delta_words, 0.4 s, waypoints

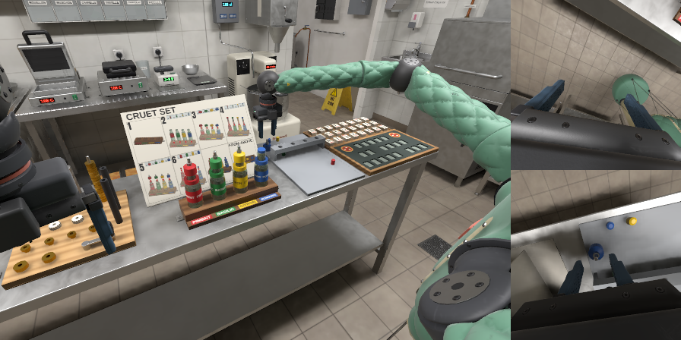R 48 466 999, 0 100 0, 88 0 47, 48. L -235 259 191, 0 100 0, 77 0 64, 110. Base. Camera 1402, 0 54 84, 100 0 0

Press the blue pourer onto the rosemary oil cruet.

R down 34 near 1 L right 0 tipaway 0 B500500500
